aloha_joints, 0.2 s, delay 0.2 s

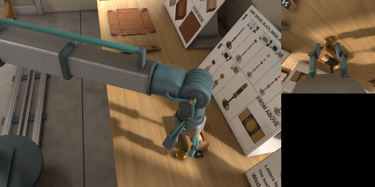R joints 28 90 179 184 0 -90 -74, 774 -391 57, 0 0 -100, -71 70 0, 46. Torso joints 586. Camera 570 -795 703, 13 69 -71, 99 -17 2
[0.495, 1.570, 0.179, 0.184, 0.003, -1.567, -1.284, 0.48, 0.586]

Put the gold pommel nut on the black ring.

[0.495, 1.559, 0.178, 0.184, 0.003, -1.557, -1.287, 0.48, 0.586]
